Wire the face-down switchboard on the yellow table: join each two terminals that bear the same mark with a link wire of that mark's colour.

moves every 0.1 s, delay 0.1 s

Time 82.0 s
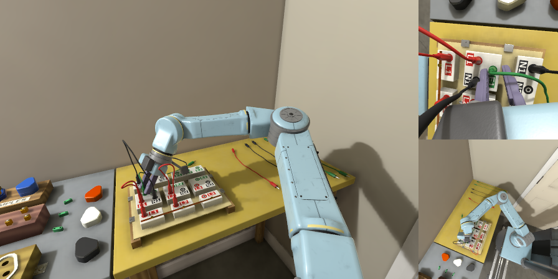C524 R450593365457583464435500576022e553550375

R516471509500500500507
R521461513501499499500e512483488
R520459515502499497500e508479486
R517465514506499493500e497470483
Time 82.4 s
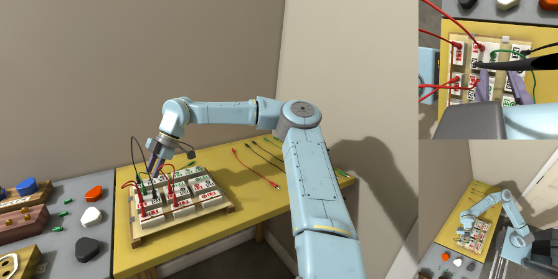C524 R458577371459584465435500576029e557543370

R514473513510499488500e488464480
R513480516512498485500
R514486520512498484500
R514493524513499484500
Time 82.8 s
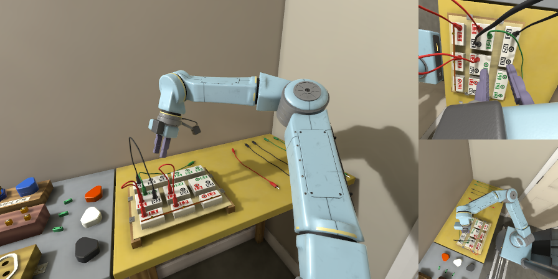C524 R464568378478595480433500574029e551528361

R514500526513499485500
R513505527513498485500
R512508527513498485500
R511510526513498485500
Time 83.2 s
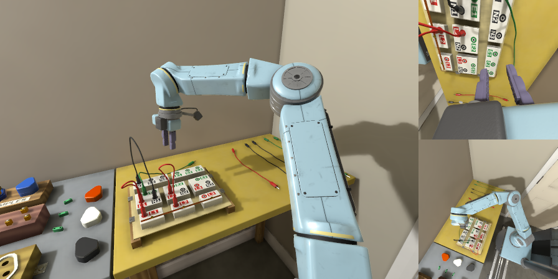C524 R469569390499600499431500573029e543521356

R510510526513498486500e483496498
R510512526513498486500e483499500
R510514525513499485500e483499500
R509517522514499486500e484500500
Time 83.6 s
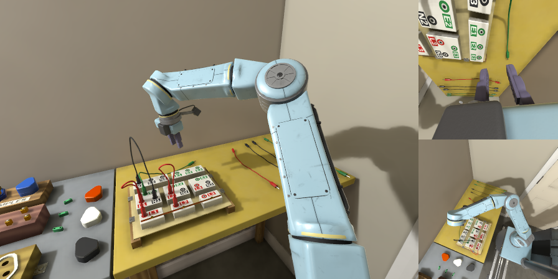C524 R474574401520596519430500571029e536520355

R508520519514498486500e485502501
R507523516513498486500e484504503
R505525513513498486500e482505504
R504527511514498486500e481507505
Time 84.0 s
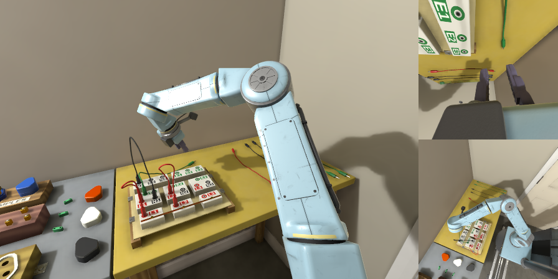C524 R476583409538584539428500570029e529521356

R503525509513498487500e481508505
R501516505508499492500
R500505501
hold
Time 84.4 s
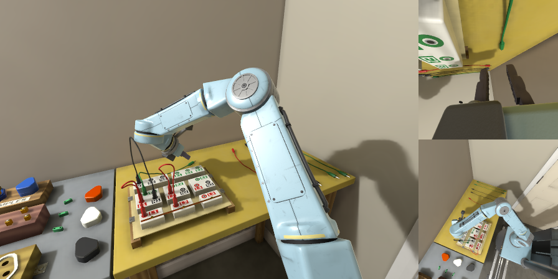C524 R477590411547573550427500569029e523523357

hold
R502507510503500497491
R504515520506500494500
R504520524507500492500
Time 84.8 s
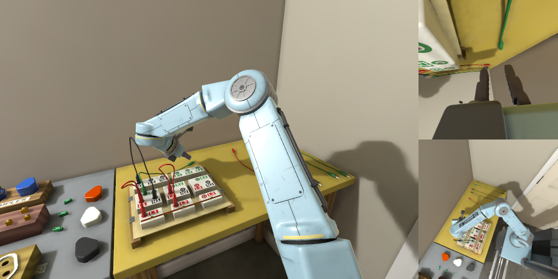C524 R478594416550569553427500569020e521526359

R505520524508500492500
R504520518507499494500
R504517510505499495500e494514509
R502514504
